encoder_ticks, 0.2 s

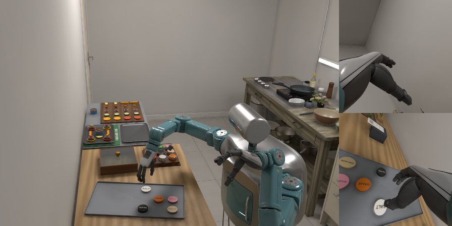R joints 90 78 -69 118 85 -63 12, 494 -310 114, -1 0 -100, 87 50 -1, 60, tips 15 9 124, 24 84 125, 6 84 125. L joints 94 36 -16 144 23 -115 38, 455 260 468, 88 9 -46, -45 -8 -89, 96, tips 15 12 123, 21 -106 124, 4 -106 125. Torso joints 217. Base. Camera 1036 1012 1059, -41 -83 -38, -90 44 3
3073,2935,1258,3396,3017,1331,2180,60,15,9,124,24,84,125,6,84,125,3114,2457,1871,3684,2314,737,2482,96,15,12,123,21,-106,124,4,-106,125,217,0,0,2048

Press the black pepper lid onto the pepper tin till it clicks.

3089,2818,1230,3363,2941,1318,2267,60,15,9,124,24,84,125,6,84,125,3112,2458,1872,3684,2314,739,2482,96,15,12,123,21,-106,124,4,-106,125,217,0,0,2048
